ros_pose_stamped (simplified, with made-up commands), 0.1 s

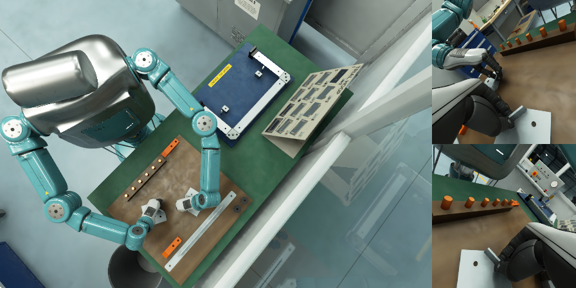R 504 -33 30, 0 0 -100, -62 78 0, 0, tips 14 40 123, 17 53 125, 4 53 124. L 560 95 30, 0 0 -100, 24 97 0, 0, tips 15 -40 124, 21 -53 125, 5 -54 125. Base. Camera 626 204 1201, -19 12 -97, 51 86 0
right_pose: {position: {x: 0.5044, y: -0.0327, z: 0.0297}, orientation: {x: 0.329, y: -0.945, z: 0.001, w: 0.001}}
right_gripper: {position: 0.0000}
right_thumb: {thumb_x: 0.0144, thumb_y: 0.0399, thumb_z: 0.1235}
right_index: {index_x: 0.0167, index_y: 0.0533, index_z: 0.1247}
right_middle: {middle_x: 0.0037, middle_y: 0.0526, middle_z: 0.1245}
left_pose: {position: {x: 0.5595, y: 0.0948, z: 0.0295}, orientation: {x: 0.120, y: 0.993, z: 0.001, w: 0.001}}
left_gripper: {position: 0.0000}
left_thumb: {thumb_x: 0.0149, thumb_y: -0.0397, thumb_z: 0.1241}
left_index: {index_x: 0.0214, index_y: -0.0525, index_z: 0.1254}
left_middle: {middle_x: 0.0047, middle_y: -0.0542, middle_z: 0.1248}
base: {forward: 0.0000, left: 0.0000, turn_left: 0.000}

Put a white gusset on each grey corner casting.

right_pose: {position: {x: 0.5025, y: -0.0281, z: 0.0427}, orientation: {x: 0.333, y: -0.943, z: 0.001, w: 0.001}}
right_thumb: {thumb_x: 0.0164, thumb_y: 0.0579, thumb_z: 0.1165}
right_index: {index_x: 0.0197, index_y: 0.0403, index_z: 0.1197}
right_middle: {middle_x: 0.0047, middle_y: 0.0476, middle_z: 0.1225}
left_pose: {position: {x: 0.5569, y: 0.1022, z: 0.0435}, orientation: {x: 0.129, y: 0.992, z: 0.001, w: 0.001}}
left_gripper: {position: 0.0003}
left_thumb: {thumb_x: 0.0179, thumb_y: -0.0597, thumb_z: 0.1161}
left_index: {index_x: 0.0204, index_y: -0.0405, index_z: 0.1194}
left_middle: {middle_x: 0.0047, middle_y: -0.0482, middle_z: 0.1218}
base: {forward: 0.0000, left: 0.0001, turn_left: 0.000}
